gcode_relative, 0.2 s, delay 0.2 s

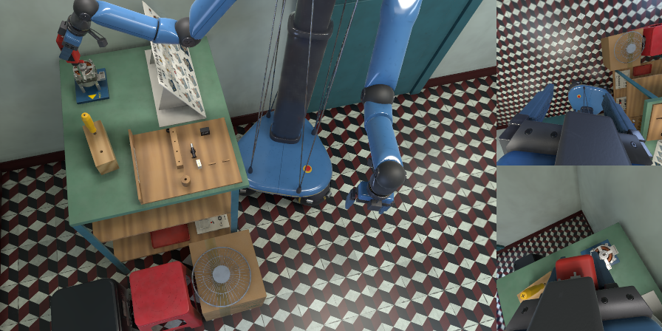R 218 -836 301, 8 -57 -82, -99 -13 -1, 46. L 594 231 219, 0 0 -100, 0 -100 0, 94. Base. Camera 1103 -108 1356, -46 -3 -89, -15 99 4

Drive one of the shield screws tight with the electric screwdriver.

T1 G91 G1 X-13.1 Y0.5 Z-2.1 A0.0 B0.4 C-0.3 S36.3
